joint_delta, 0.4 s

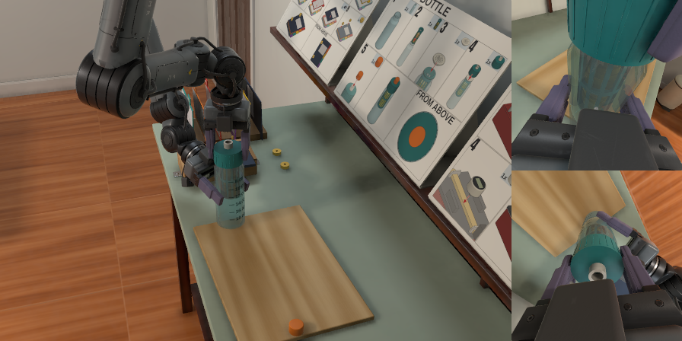R joints -24 13 -51 105 48 -76 117, 157 -71 211, 0 0 -100, -92 39 0, 67. L joints -9 5 -53 41 -9 40 -13, 160 -77 105, 45 -84 -31, -88 -47 0, 72. Torso joints 788. Base. Camera -95 -1202 920, 22 81 -55, 96 -27 0

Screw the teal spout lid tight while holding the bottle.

R488482517497520512537489 L498496503498505500499484 B500500500
